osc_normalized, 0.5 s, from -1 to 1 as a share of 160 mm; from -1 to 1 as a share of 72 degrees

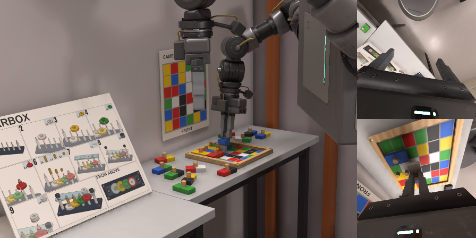R 271 -604 71, 10 12 -99, -76 65 0, 12. L 382 64 330, 0 0 -100, 0 100 0, 110. Base. Camera 414 1119 539, 1 -97 -23, -100 0 -3

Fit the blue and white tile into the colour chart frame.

[0.001, 0.008, -0.095, -0.001, -0.001, 0.002, 1.00, 0.000, 0.000, 0.000, 0.000, 0.000, 0.000, -1.00, 0.000, 0.000, 0.000]
